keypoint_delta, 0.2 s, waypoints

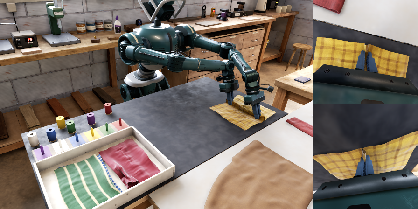R 429 635 1138, 20 94 -27, 80 0 60, 2. L 529 634 1000, 26 90 -35, -80 0 -60, 8. Base. Camera 651, 1 50 87, 100 -2 0

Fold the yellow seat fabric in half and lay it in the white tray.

R500492499505500506497500501 L502493501505500504497500499 B500500500
